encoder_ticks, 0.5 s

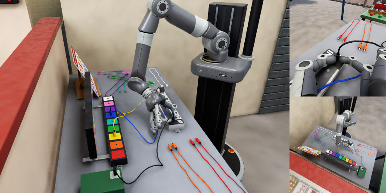R joints 42 53 4 114 30 77 -98, 456 -51 853, 13 86 -49, 99 -16 -1, 8, tips 0 -17 158, 30 119 162, 0 14 160, -30 118 163. Torso joints 778. Base. Camera 1370 367 1535, -74 -47 -48, -53 85 -1
2531,2656,2092,3341,2392,2928,938,8,0,-17,158,30,119,162,0,14,160,-30,118,163,778,0,0,2048

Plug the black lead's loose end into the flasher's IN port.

2523,2626,2099,3363,2401,2927,950,11,0,-19,157,30,125,156,0,16,160,-30,125,157,778,0,0,2048
